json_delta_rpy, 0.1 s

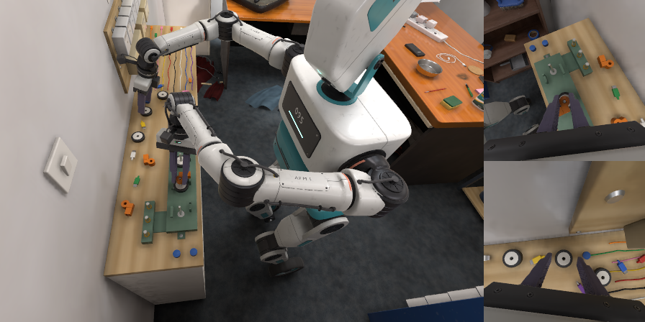R 570 -430 867, 23 -10 -97, -38 -92 0, 63. L 475 -34 892, 15 35 -93, 92 -39 0, 23. Base. Camera 460 404 1617, -23 -53 -82, -96 26 10

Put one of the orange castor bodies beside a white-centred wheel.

{"left": {"position": {"x": -0.4, "y": 0.1, "z": -4.7}, "grip": 0.00}}
